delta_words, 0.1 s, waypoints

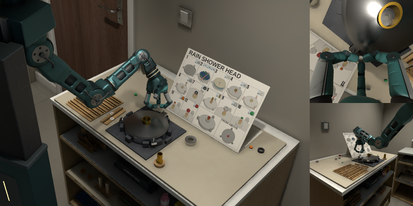R 50 1087 1385, 9 100 -2, -84 9 53, 12, tips 0 -16 136, 12 7 137, -12 7 137. Base. Camera 1171, 2 61 79, 100 -3 0

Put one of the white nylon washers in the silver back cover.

R right 14 near 2 cw 5 close 12t500502498i499497498m502499499 B500500500
